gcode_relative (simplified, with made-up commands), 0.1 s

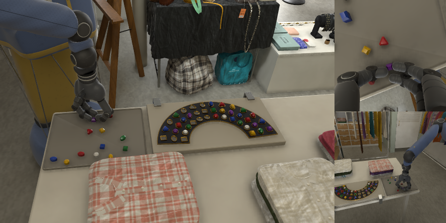R 608 -153 -10, -1 0 -100, -91 -42 0, 5, tips 0 -17 159, 15 14 161, -15 8 159. Base. Camera 1339 -530 725, -52 54 -66, 70 71 3

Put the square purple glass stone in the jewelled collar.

G91 G1 X-0.1 Y0.0 Z2.4 A0.0 B0.0 C0.0 S0.0
